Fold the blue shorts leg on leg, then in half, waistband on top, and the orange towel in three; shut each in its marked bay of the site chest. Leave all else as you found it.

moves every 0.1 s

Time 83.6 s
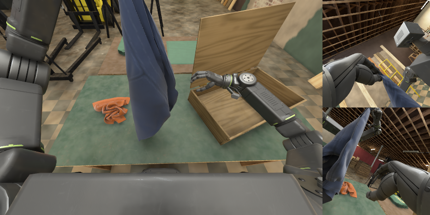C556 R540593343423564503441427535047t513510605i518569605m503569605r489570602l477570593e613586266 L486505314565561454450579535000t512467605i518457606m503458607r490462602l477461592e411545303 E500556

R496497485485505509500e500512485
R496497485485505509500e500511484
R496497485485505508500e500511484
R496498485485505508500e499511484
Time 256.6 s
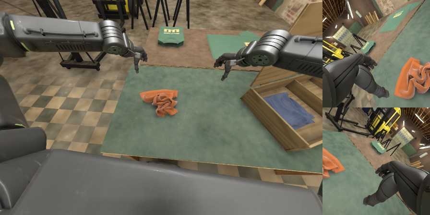C558 R567584350499600509486491599070t513498604i517580605m503581605r490581602l477580590e617530264 L475584362503600508462509408071t512502605i518419605m503419606r490419602l477419590e400526299 E508558

B501500500
B508500500
B519499500
B529499501
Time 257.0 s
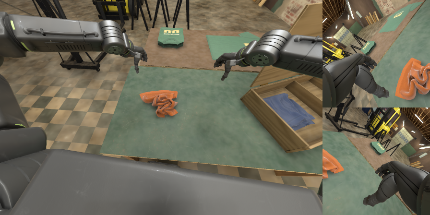C558 R567584351499600509486491599070t513498604i517580605m503581605r490581602l477580590e618531267 L475584362503600508462509408071t512502605i518419605m503419606r490419602l477419590e401527301 E508558

B530499501
B523499500
hold
hold
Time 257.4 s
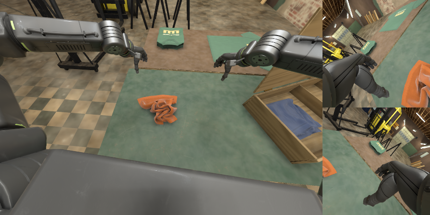C559 R567585349499600508487492599070t513498604i517580605m503581605r490581602l477580590e617530261 L475585360503600507462508408071t512502605i518419605m503419606r490419602l477419590e400526295 E508558

hold
hold
hold
hold
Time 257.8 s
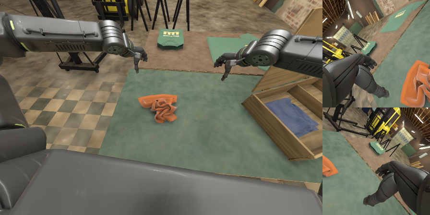C558 R567584350499600509486491599070t513498604i517580605m503581605r490581602l477580590e617531266 L475584362503600508462509408071t512502605i518419605m503419606r490419602l477419590e401527300 E508558

hold
hold
hold
hold
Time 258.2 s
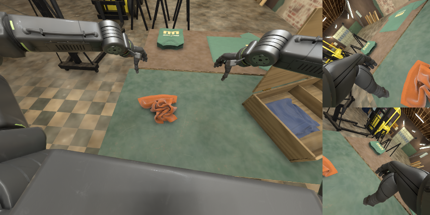C558 R567584350499600509486491599070t513498604i517580605m503581605r490581602l477580590e617530264 L475584361503600508462509408071t512502605i518419605m503419606r490419602l477419590e400526299 E508558

hold
hold
R495506502t500503500i500499500m500498500l500498501 L499506500500499500500i500503501r500501500l500501501
R490513504499499500500t500509500i500493500m500493500r500494500l500495502 L498513500499497500500t500495500i500507501m500506500r500506500l500505502
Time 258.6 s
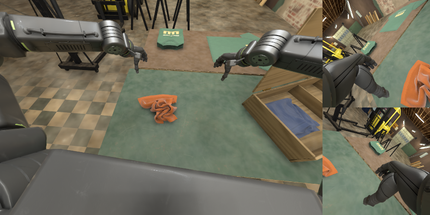C558 R566585350499600508487491599070t513498604i517580605m503580605r490581602l477579590e617531265 L475585362503600508462508408071t512502605i518420605m503419606r490419602l477419590e400527299 E508558

R482524508499498500500t500513500i500488500m500487500r500489500l500495502 L496524501499495500500t500490499i500506500m500510499r500510500l500504502
R477532512498497499500t500507500i500489500r500489500l500495501 L494532503498494500500t500491500m500504500r500504500l500503501
R473537513498497499500t500506500i500496500m500495500r500496500l500495500 L494538504498494500500t500497500i500503500m500505500r500504500l500504501
R473538514498497499500t500506500i500498500r500497500l500496500 L494539504498493501500t500497500m500502500e507515510
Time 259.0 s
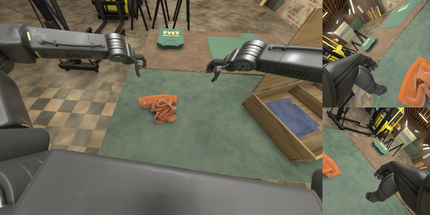C558 R559595354500600506484494598047t513509604i517569605m503568605r490570602l477572592e612533273 L473595363503600506468506405055t513493605i518426605m503426605r490426602l477426592e401531301 E508558

R472538513499497500500t501517498i500493499m500497499e477514531 L494538504498493501500t501485499i500509500m500506499e509515511
R473538513499497500500t500503500i500498500m500499500e476515530 L494537503498493501500t500497500i500502500m500501500e509515510
R473538513499497500500t499496500i500501500e474517529 L494538503498493500500t500503500e508518510
R473538513498497500500t499492501 L494538504498493500500l500501500e509519510
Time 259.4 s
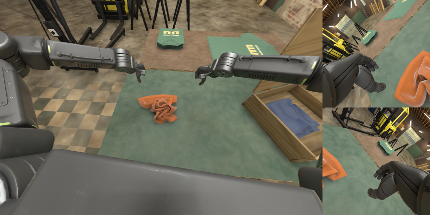C558 R550608359500600504480496598038t513516604i517566605m503567605r490569602l477570592e604538284 L471608364501600503476503403046t513488605i518430606m503429605r490428602l477430593e404537304 E508558

R472538513498497500500 L494538504498493500500l499497499e510520510
R472538514498497500500 L494538504498493501500l500500499e511521510
R473538514499497500500 L494538503498493501500l499495498e511520509
R473537513499497499500 L494538504499493501500
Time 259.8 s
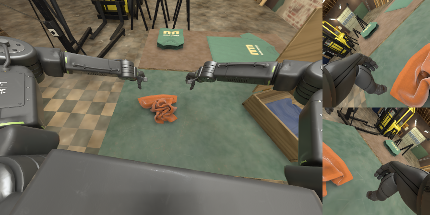C558 R540622364500600501476499597044t512511604i517568605m503567605r490569602l477570592e594546292 L469622366501600500485500401051t513493605i518429606m503429605r490428602l478432593e407543307 E508558

R474537513499497499500 L494538504499493500500
R473537513498497500500 L494538504498493500500
R473538514498498500500 L494538503498492500500l500500499
R474537513499498500500 L494537503498493501500l499497499e515521507
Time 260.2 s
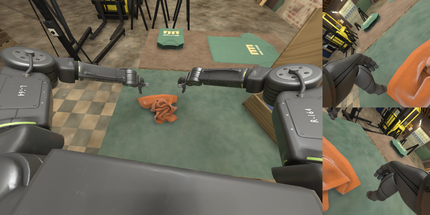C558 R531635369500600498473502596044t512511604i517568605m503567605r490569602l477570592e583555298 L467636368501600498494498400051t513493605i518429606m503429605r490428602l478430593e411551310 E508558

R478531511499498500500 L496531503499494501500
R483524508500498500500 L497523502499496501500
R491514504 L499513500500497500500
R496506501
